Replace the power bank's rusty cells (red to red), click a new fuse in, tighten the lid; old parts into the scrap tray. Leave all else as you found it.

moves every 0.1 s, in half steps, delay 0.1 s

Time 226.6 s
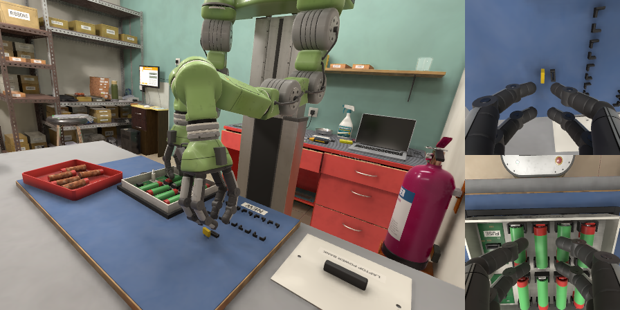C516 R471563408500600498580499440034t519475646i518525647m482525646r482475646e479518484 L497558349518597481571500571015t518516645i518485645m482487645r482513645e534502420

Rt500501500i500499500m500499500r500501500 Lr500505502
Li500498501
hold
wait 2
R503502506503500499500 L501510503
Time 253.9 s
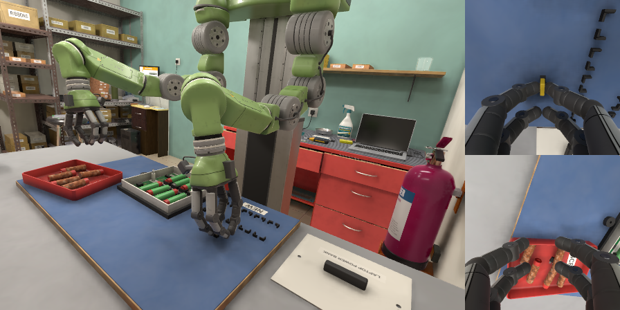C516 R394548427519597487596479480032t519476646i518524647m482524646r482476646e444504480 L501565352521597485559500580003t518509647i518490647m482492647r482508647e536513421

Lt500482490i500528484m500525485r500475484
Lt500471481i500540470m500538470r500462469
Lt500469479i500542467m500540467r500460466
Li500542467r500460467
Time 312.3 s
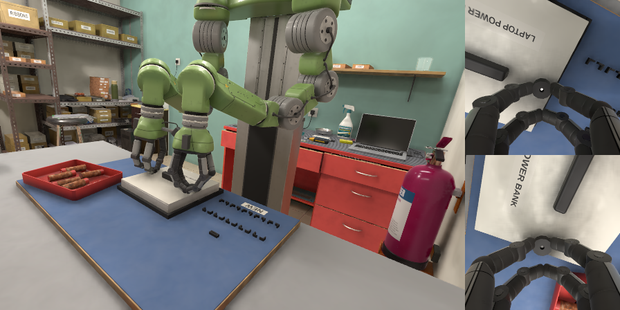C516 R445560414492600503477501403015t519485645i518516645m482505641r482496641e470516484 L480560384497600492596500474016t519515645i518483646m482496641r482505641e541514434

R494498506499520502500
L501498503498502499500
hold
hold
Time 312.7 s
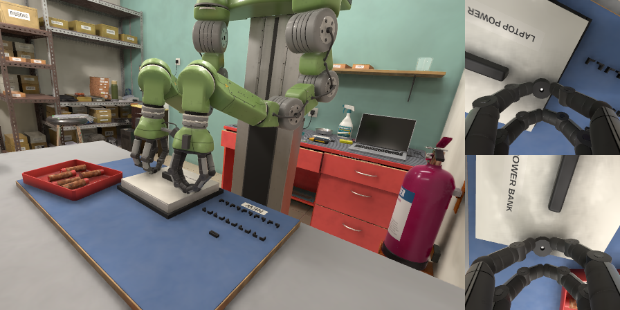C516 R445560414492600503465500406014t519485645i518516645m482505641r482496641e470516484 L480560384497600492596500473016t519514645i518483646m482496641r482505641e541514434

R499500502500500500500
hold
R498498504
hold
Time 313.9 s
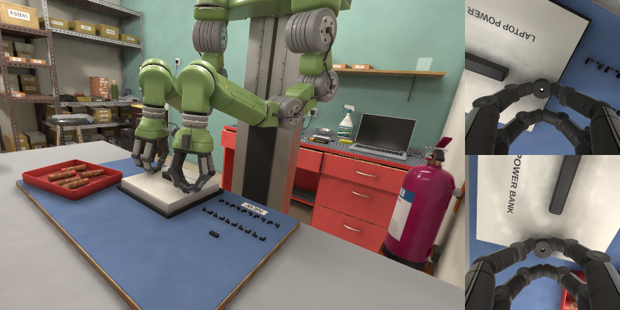C516 R446560414492600503466501406012t518486645i518514645m482505640r482496640e470516484 L480560384498600492596500473016t519515645i518483646m482496640r482505640e542514434

Rm500470474r500529474 Lm500529474r500471474
R496498503500498500500t500520490i500471484m500484488r500515488 L499498502500498500500t500480490i500532483m500515488r500485488
R489498503499490502500t500502499i500497499m500504500r500496500 L499498502500488500500t500498499i500504499m500496500r500504500
R486494504t500499500i500501500m500507502r500493502 L499494502t500501500i500499500m500493502r500507502
R488486505499504502500t500499500i500501500m500508502r500492502 L499488502500504500500t500501500i500499500m500492502r500508502
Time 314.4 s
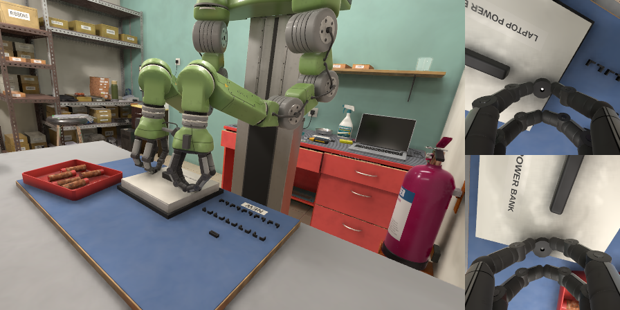C516 R445560414492600503470500405016t518484645i518516646m482507639r482494639e470516484 L480560384498600492598500478018t519516645i518482646m482494639r482507639e541514434

R491478504500514500500t500499499i500500499r500495501 L499478502500514500500t500501500i500499500m500495502
R495468504t500499499i500500499 L499468502t500502500i500499500r500503501
R495466504501490498500t500492500i500507500m500510503r500489503 L508464498t500508500i500493500m500489503r500510503
R490468510499462497500t500485501i500514501m500517504r500481505 L521466491503500499500t499514501i500487500m500481505r500518505
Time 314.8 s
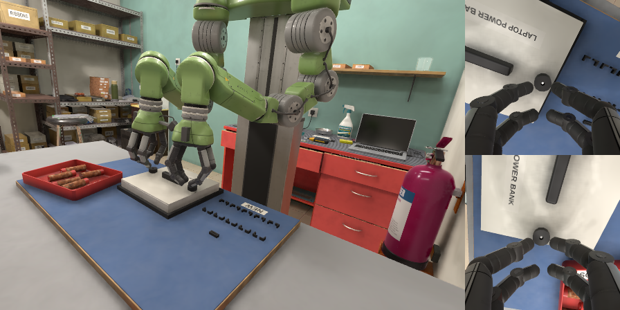C516 R443555414492600503465500406019t518482645i518517645m482514641r482488640e470514483 L479555384497600492596500473022t519518646i518480646m482487641r482513641e541512434

R482470513498440495500t500481501i500519501m500523504r500475505 L532468483505500498500t499519501i500483500m500476505r500524505
R478470515499430493500t500480501i500520501m500524503r500476503 L535468482508500498500t499520501i500481500m500476503r500524503
R476470514501428494500t500482501i500519501m500521502r500479502 L532470483508500498500t500518500i500482500m500479501r500521501
R475470516503430495500t500489501i500513500r500486501 L526474485505500498500t500511500
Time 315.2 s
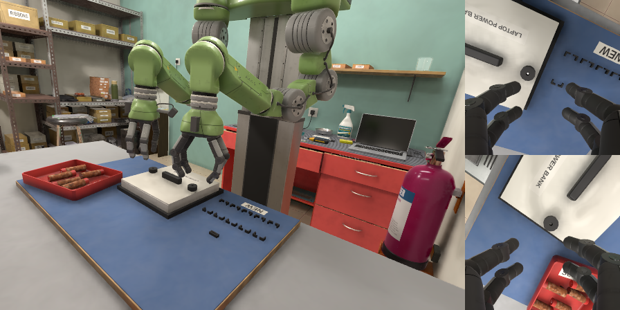C516 R439548417496600499509500400062t518460646i518538647m482539646r482462646e469509485 L486548380498600496596501473063t518540647i518461647m482462646r482538646e542508433

R479474514503436495500t500495500e492480498 L523478487504500497500e499490490
R484478512502448496500e491494495 L522480489504500497500r500503500e497492489
R489484508501464498500e492498493 L518484492e498492492
R495492504501484498500i500501500 L509490496503500499500e498494495
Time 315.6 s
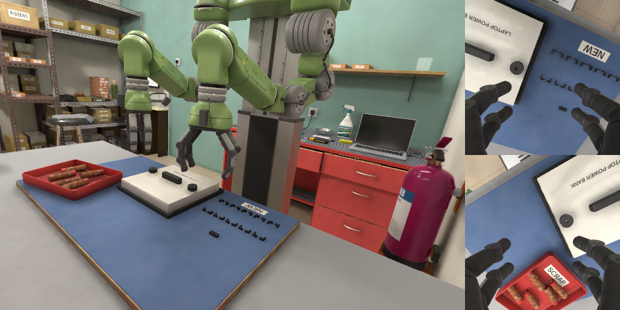C516 R435543419499600500547500412079t518452647i518547647m482548647r482452647e467505485 L490544378499600499596500473079t518548647i518452647m482452646r482548646e542505431

Lm500501500r500499500
hold
L501500503
hold
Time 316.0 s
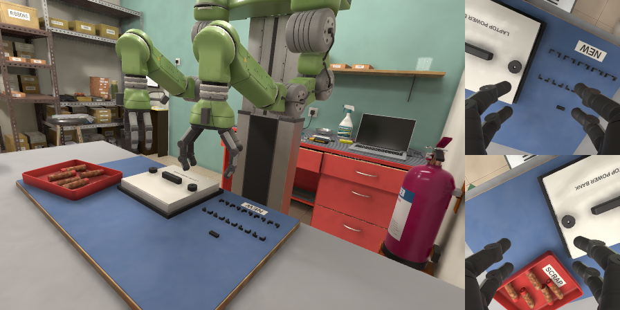C516 R435543419500600500553500415079t518452646i518548647m482548647r482452647e467505485 L491543377500600501596500473080t518548647i518452647m482452646r482548646e542504430

hold
L501500503
hold
hold
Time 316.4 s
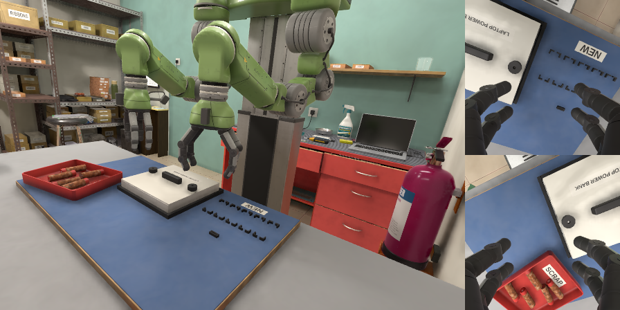C516 R435543419500600500553500415079t518452646i518548647m482548647r482452647e467505485 L491543377500600501596500473080t518548647i518452647m482452646r482548646e542504430

L501498503
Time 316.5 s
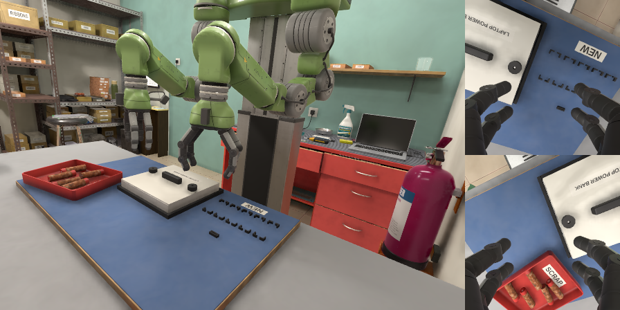C516 R435543419500600500553500415079t518452646i518548647m482548647r482452647e467505485 L491543377500600501596500473080t518548647i518452647m482452646r482548646e542504430

hold
hold
hold
hold
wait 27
done
